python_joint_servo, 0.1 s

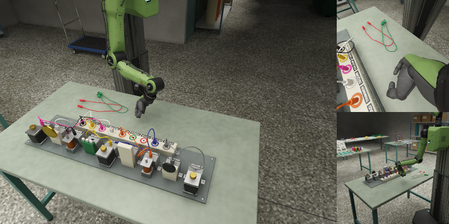R joints 1 14 88 -112 -137, 312 -342 62, 8 -62 -78, -77 46 -45, 13, tips 17 27 107, 17 67 108, 6 44 74, -9 40 66. Torso joints 876. Base. Camera 964 -837 796, -49 57 -66, 76 65 -1
arm.servo_j([0.010, 0.241, 1.538, -1.954, -2.383])
arm.gripper.move(0.013)
arm.move_thumb(0.017, 0.027, 0.107)
arm.move_index(0.017, 0.067, 0.108)
arm.move_middle(0.006, 0.044, 0.074)
arm.move_ring(-0.009, 0.040, 0.066)
torso.move(0.876)
base.move(0.000, 0.000, 0.000)

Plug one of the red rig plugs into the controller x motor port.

arm.servo_j([0.045, 0.226, 1.447, -1.985, -2.538])
arm.move_ring(-0.010, 0.040, 0.066)
